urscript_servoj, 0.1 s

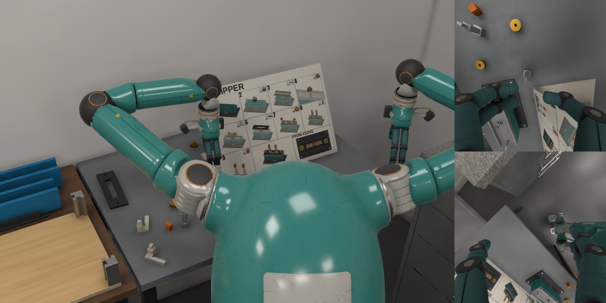R joints 101 109 -38 130 124 -103 -114, 336 -313 188, -1 0 -100, -98 18 1, 126, tips 0 -75 146, 12 74 147, -12 74 147. L joints 134 86 -84 130 -67 88 84, 387 205 120, -2 0 -100, 98 22 -2, 34, tips 0 27 130, 12 -24 130, -12 -24 130. Torso joints 343. Base. Camera -916 174 1060, 82 -1 -57, -2 -100 0
servoj([1.7629, 1.9028, -0.6559, 2.2768, 2.1646, -1.7996, -1.9874]) # right
rq_move(0) # right
set_thumb([0.000, -0.075, 0.146]) # right
set_index([0.012, 0.074, 0.147]) # right
set_middle([-0.012, 0.074, 0.147]) # right
servoj([2.3382, 1.5007, -1.4662, 2.2664, -1.1636, 1.5343, 1.4739]) # left
rq_move(186) # left
set_thumb([0.000, 0.027, 0.130]) # left
set_index([0.012, -0.024, 0.130]) # left
set_middle([-0.012, -0.024, 0.130]) # left
set_torso([0.343])
set_base([0.000, 0.000, 0.0000])

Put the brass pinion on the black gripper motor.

servoj([1.7633, 1.9023, -0.6555, 2.2769, 2.1647, -1.8006, -1.9864]) # right
servoj([2.3016, 1.5623, -1.4669, 2.2543, -1.1884, 1.5419, 1.3611]) # left
set_thumb([0.000, 0.026, 0.129]) # left
set_index([0.012, -0.025, 0.130]) # left
set_middle([-0.012, -0.025, 0.130]) # left
set_base([0.000, 0.000, -0.0002])
